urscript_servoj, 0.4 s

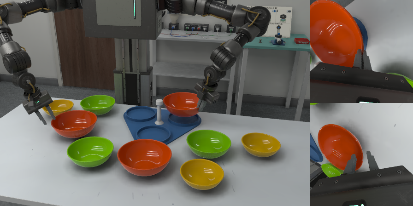R joints 83 35 -124 91 -46 13 -71, 463 -243 99, -21 27 -94, 57 -75 -34, 32. L joints 50 76 -91 119 -58 -6 88, 245 404 102, -21 -27 -94, 57 75 -34, 3. Torso joints 835. Base. Camera 1577 423 739, -89 -16 -42, -17 99 0
servoj([1.4520, 0.6092, -2.1563, 1.5896, -0.8073, 0.2196, -1.2463]) # right
rq_move(181) # right
servoj([0.8779, 1.3289, -1.5873, 2.0719, -1.0205, -0.1100, 1.5319]) # left
rq_move(249) # left
set_torso([0.835])
set_base([0.000, 0.000, 0.0000])

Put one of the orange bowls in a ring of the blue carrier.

servoj([1.4267, 0.5950, -2.1580, 1.5678, -0.7930, 0.2119, -1.2518]) # right
servoj([0.9075, 1.3149, -1.6562, 2.0472, -0.9764, -0.1106, 1.5009]) # left
rq_move(255) # left
set_base([0.000, 0.000, 0.0002])
